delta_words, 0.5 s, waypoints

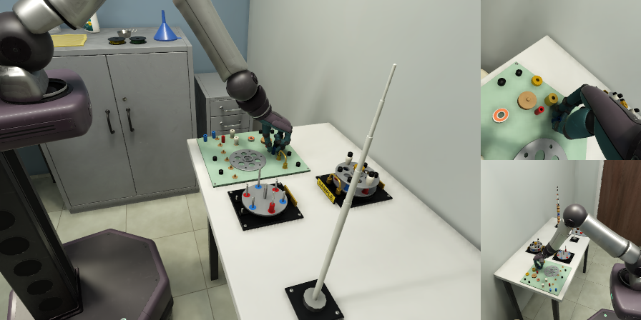R 119 462 737, 0 100 0, 96 0 29, 5, tips 14 36 126, 24 55 127, 6 57 126, -10 40 66, -21 39 59. Base. Camera 486, 2 57 82, 100 -4 0

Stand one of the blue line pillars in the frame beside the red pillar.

R left 1 up 22 near 4 close 5t501509497i499497498m500498498r500500495l500501496 B500500500
